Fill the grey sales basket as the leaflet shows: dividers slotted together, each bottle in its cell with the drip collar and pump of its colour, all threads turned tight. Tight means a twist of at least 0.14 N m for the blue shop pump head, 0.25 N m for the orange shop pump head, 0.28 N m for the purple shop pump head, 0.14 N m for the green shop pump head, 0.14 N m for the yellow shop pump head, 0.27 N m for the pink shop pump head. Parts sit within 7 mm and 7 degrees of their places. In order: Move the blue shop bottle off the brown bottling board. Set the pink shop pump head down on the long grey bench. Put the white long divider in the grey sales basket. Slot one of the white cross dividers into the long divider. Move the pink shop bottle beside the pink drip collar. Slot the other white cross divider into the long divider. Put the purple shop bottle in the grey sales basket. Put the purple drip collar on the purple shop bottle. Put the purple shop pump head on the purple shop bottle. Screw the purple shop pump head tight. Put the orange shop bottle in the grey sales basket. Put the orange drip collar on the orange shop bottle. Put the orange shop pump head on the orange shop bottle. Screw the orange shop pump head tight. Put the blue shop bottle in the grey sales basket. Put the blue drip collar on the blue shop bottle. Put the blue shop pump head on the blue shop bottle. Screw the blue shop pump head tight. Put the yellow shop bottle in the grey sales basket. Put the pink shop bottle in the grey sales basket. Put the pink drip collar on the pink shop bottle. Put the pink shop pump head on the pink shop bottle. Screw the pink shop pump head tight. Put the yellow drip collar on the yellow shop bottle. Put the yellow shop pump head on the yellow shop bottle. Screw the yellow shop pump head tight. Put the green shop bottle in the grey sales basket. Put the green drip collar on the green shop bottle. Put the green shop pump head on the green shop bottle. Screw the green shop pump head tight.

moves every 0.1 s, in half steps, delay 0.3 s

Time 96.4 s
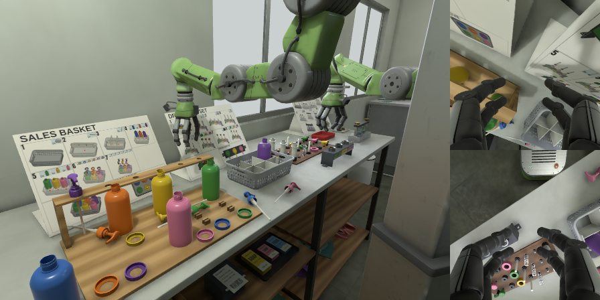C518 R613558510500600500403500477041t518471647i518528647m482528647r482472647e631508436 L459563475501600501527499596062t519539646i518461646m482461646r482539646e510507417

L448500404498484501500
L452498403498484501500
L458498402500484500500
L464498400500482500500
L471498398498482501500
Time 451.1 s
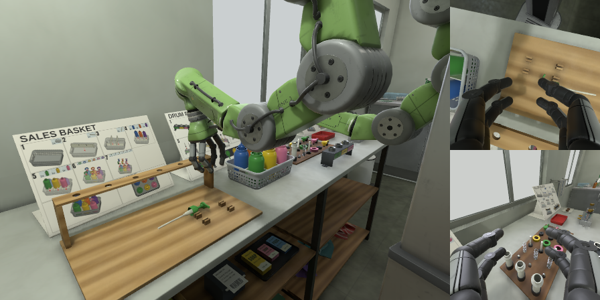C518 R576548534512524596599500488068t518458646i518542646m482542647r482458647e614534411 L487570430524597498450511414041t519528646i518471647m482472646r482528646e520525373

L482530479482438498500
L482530479482438498500
L482530479480438499500
L482530479480438497500
L482528479480438499500
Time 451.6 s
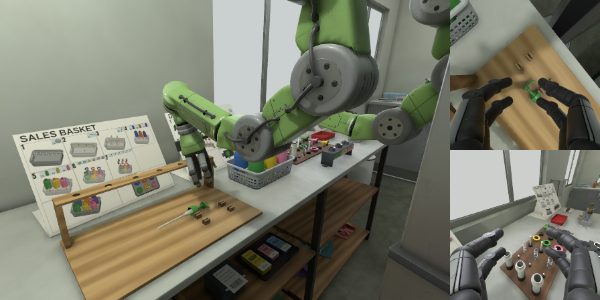C518 R576548534512524596599500488068t518458646i518542646m482542647r482458647e614534411 L481579424529596498515493401041t519528646i518471647m482472646r482528646e517531372

L484526480480440499500
L488524483482448498500
L491524488489466500500
L495524493496484501500
L499514496498494501500
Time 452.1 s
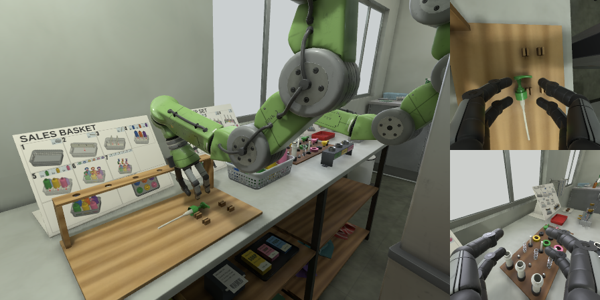C518 R576548534512524596599500488068t518458646i518542646m482542647r482458647e614534411 L476588419533594497564475428041t519528646i518471647m482472646r482528646e515536372

hold
hold
hold
hold
hold
L504498499
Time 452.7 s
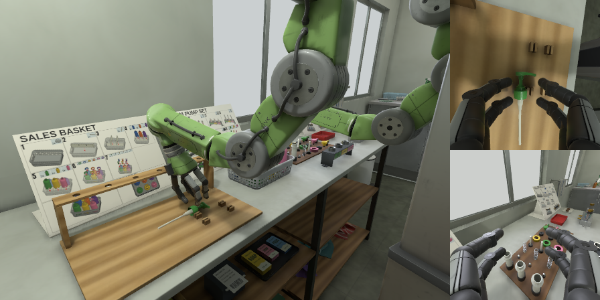C518 R576548534512524596599500488068t518458646i518542646m482542647r482458647e614534411 L476591418533594497570474433041t519528646i518471647m482472646r482528646e514538372

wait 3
L502504499i500501500m500501500
L501512502500498500500t499496499i500506499m500506499r500494499
L501522502t499499500i500502500m500502500r500499500
L502528499t500499500i500503500m500502500r500498500
L502526499t500495500i500507499m500507499r500494499
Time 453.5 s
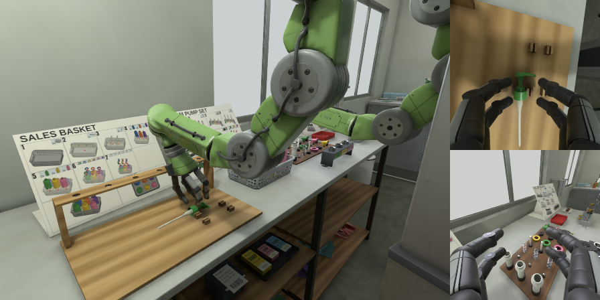C518 R576548534512524596599500488068t518458646i518542646m482542647r482458647e614534411 L476592419533594497570474434039t519528646i518473646m482473646r482527646e514539372

L502520499t500500501i500501500m500501500r500500501
Lt500497500i500506499m500506499r500495500
L501502497t500502501i500496501m500496501r500503501
Lt500501500m500497501
Li500496501m500496501
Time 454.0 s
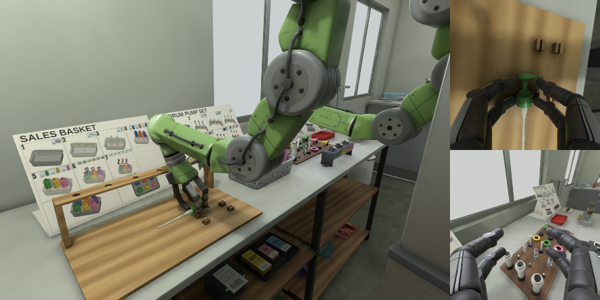C518 R576548534512524596599500488068t518458646i518542646m482542647r482458647e614534411 L476598419533594497570473434031t518525647i518478646m482478646r482523646e514540372

hold
Lr500504501
L503498497
L503500497r500505501
L503500497
Lr500506501
hold
Lr500507502
Lt500495500i500505500m500505500r500498501
Lr500497501
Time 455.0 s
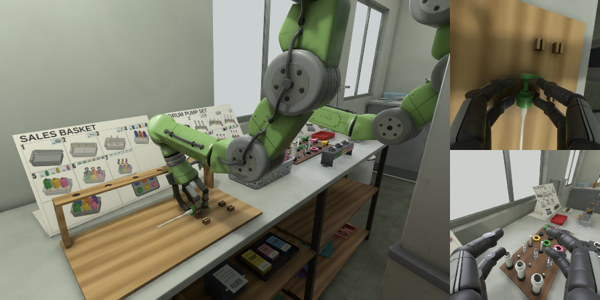C518 R576548534512524596599500488068t518458646i518542646m482542647r482458647e614534411 L476598419533594498570474434035t518526647i518475647m482475647r482523646e515541371

Lt500495500i500505500m500505500r500496501
Lt500497499i500505498m500505498r500496499
Lt500492497i500513495m500514495r500488496
Lt500486494i500521491m500523491r500479491
R510498503 L502488499t500487495i500519492m500524491r500478491
R526498512 L502466499502498499500t500493497i500510496m500521492r500479491
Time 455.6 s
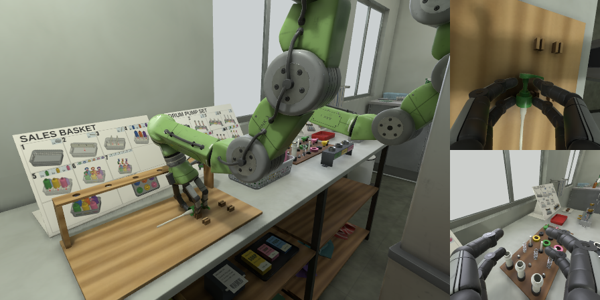C518 R576548534512524596599500488068t518458646i518542646m482542647r482458647e614534411 L476598419533594497570474434022t518520646i518481646m482478647r482520646e515541371

R540498522 L503446497506510504500t500510505i500485507m500501501r500500501
R551498528 L503436497516530514500
R544500522 L504448499516532514500m500501501
R522500509 L504474499507518508500
Lm500503500
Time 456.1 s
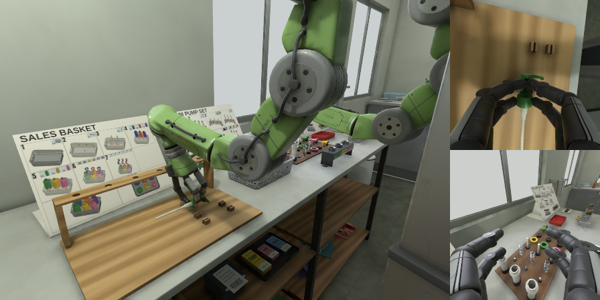C518 R583547539512524596599500487068t518458646i518542646m482542647r482458647e615534412 L476589419529596500564481426013t518516646i518487645m482479647r482521647e517539370

Lr500497499e499474503
L499500498500500500500m500504499
hold
Lr500496499
Lm500504499
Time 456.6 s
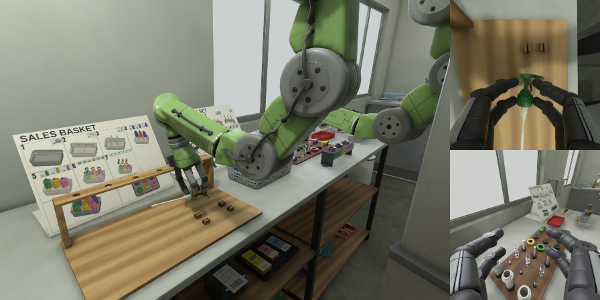C518 R586548540512524596599500488068t518458646i518542646m482542647r482458647e616534412 L476586419525597501559486420021t518519647i518482647m482479648r482521647e518539369

hold
Lm500505499r500495499
R502496499 L500498500m500505498r500495498
R502480499 L502484499504512505500
R501464497 L503468497510526511500m500505498r500494498
